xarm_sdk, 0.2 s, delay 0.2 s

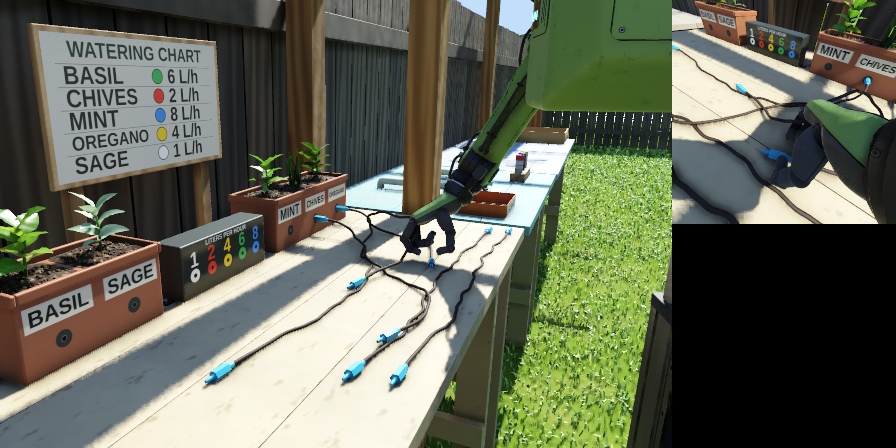R 220 -498 17, -6 41 -91, 100 -2 -7, 17, tips 17 25 107, 17 70 108, 6 43 74, -10 40 66. Base. Camera 221 553 370, 18 -95 -26, -98 -18 0
arm.set_servo_cartesian([220.5, -497.8, 17.1, -175.4, -24.3, 87.1])
arm.set_gripper_position(151)
arm.move_thumb(17.1, 24.5, 106.6)
arm.move_index(16.9, 69.6, 107.9)
arm.move_middle(6.3, 43.5, 73.6)
arm.move_ring(-10.2, 40.4, 66.3)
base.move(0.0, 0.0, 0.0)

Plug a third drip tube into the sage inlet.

arm.set_servo_cartesian([212.8, -497.2, 2.4, -174.3, -21.0, 84.5])
arm.set_gripper_position(112)
arm.move_thumb(17.1, 26.8, 105.4)
arm.move_index(17.0, 67.1, 106.7)
arm.move_middle(6.3, 43.5, 74.6)
arm.move_ring(-10.2, 40.4, 65.3)
